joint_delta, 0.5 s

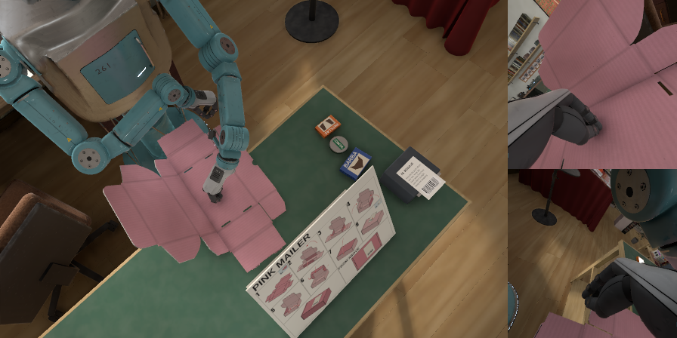R joints 61 3 -78 101 45 -79 19, 349 116 852, -6 -16 -99, 34 93 -17, 0, tips 12 42 121, 22 49 125, 4 50 126. L joints 61 4 -53 54 71 -59 -46, 574 -35 816, 2 -8 -100, -25 96 -9, 0, tips 12 -47 122, 20 -48 125, 2 -48 124. Torso joints 289. Base. Camera 997 -142 1949, -33 20 -92, 68 72 -9

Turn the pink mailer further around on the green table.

R500501500501500500500500t500500500i500498499m500498499 L499499500495499502498500t506479488i499518491m502508496
